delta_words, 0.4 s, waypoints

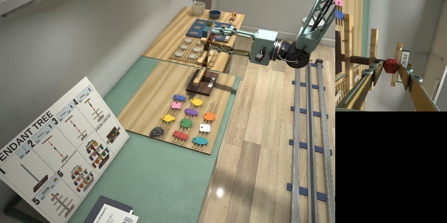R 217 540 1055, -89 3 45, -3 -100 2, 56. Base. Camera 1656, 0 68 73, 100 0 0

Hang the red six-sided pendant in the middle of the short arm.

R right 0 tipaway 0 open 15 B500500500
